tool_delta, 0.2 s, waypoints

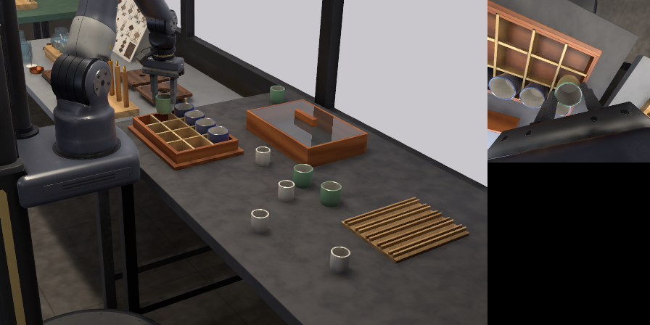R -213 687 1817, 0 100 0, -94 0 35, 47. Base. Camera 790, 1 44 90, 100 -3 0

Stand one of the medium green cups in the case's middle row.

R498500524500500500490 B500500500
